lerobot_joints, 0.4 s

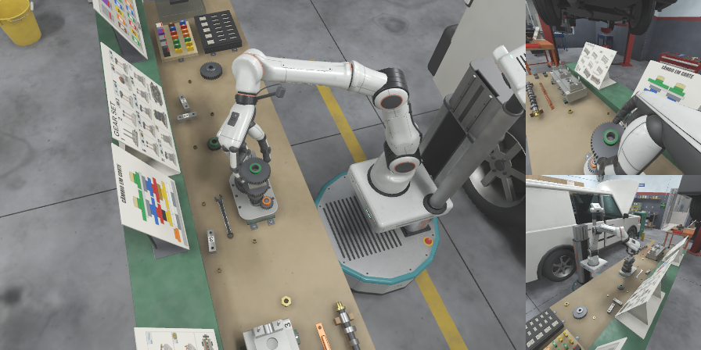R joints 18 17 68 12 104 -71, 624 23 1057, -24 40 -88, 86 51 0, 53, tips 21 15 177, 20 116 178, 9 64 89, -14 61 79, -31 59 72. Torso joints 286. Base. Camera 790 641 2060, -15 -50 -85, -96 28 1
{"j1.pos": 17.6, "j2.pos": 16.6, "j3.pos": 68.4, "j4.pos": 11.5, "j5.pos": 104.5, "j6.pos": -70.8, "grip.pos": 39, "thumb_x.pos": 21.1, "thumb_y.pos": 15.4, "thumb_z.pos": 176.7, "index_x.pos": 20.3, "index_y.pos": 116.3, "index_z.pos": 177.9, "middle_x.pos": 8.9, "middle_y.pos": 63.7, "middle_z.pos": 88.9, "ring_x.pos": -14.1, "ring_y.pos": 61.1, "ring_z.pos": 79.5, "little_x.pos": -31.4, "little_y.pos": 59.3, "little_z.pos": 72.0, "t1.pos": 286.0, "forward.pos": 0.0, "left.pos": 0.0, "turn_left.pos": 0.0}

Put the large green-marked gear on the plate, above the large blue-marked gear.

{"j1.pos": 17.6, "j2.pos": 16.0, "j3.pos": 71.9, "j4.pos": 13.0, "j5.pos": 101.6, "j6.pos": -71.5, "grip.pos": 28, "thumb_x.pos": 24.1, "thumb_y.pos": 47.3, "thumb_z.pos": 171.8, "index_x.pos": 23.8, "index_y.pos": 84.1, "index_z.pos": 173.0, "middle_x.pos": 8.9, "middle_y.pos": 63.7, "middle_z.pos": 88.8, "ring_x.pos": -14.3, "ring_y.pos": 61.4, "ring_z.pos": 79.4, "little_x.pos": -30.9, "little_y.pos": 59.3, "little_z.pos": 71.9, "t1.pos": 286.3, "forward.pos": 0.0, "left.pos": 0.1, "turn_left.pos": 0.0}
